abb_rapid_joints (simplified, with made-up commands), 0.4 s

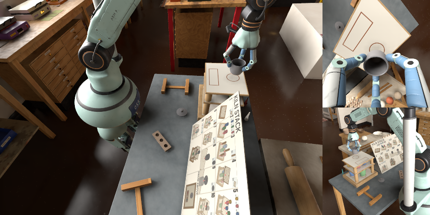R joints -8 32 79 -1 65 -1, 562 83 270, -1 0 -100, 98 18 -1, 51, tips 0 -34 146, 29 17 147, -30 16 146. Torso joints 312. Base. Camera 387 -547 705, -18 62 -76, 98 18 -9
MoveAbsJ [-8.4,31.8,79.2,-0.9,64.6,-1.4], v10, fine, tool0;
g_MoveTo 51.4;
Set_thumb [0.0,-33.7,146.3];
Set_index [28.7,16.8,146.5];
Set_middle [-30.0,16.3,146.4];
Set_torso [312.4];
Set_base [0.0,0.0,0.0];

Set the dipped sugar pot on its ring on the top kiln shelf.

MoveAbsJ [-8.6,32.7,79.8,-0.9,63.1,-1.2], v40, fine, tool0;
g_MoveTo 36.9;
Set_thumb [0.0,-24.3,143.7];
Set_index [16.0,9.4,142.1];
Set_middle [-18.6,8.8,142.4];
Set_base [-0.4,0.4,0.0];
